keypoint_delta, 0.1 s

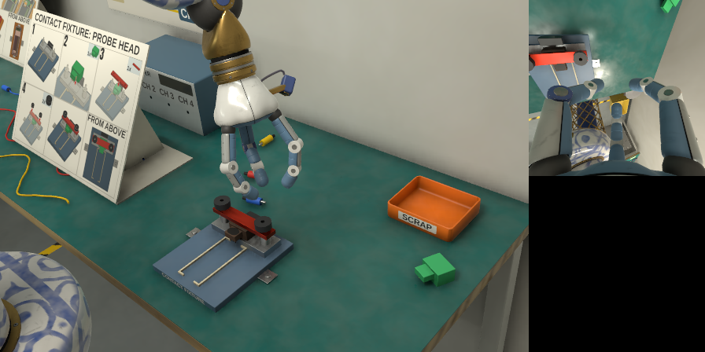R -48 480 683, 17 93 -33, 27 -37 -89, 42, tips 0 -30 146, 25 14 147, -25 14 147. Base. Camera 651, -6 57 82, 99 11 0

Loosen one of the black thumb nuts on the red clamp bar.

R504499502516499529462515511t500500500i500500500m500500500 B500500500
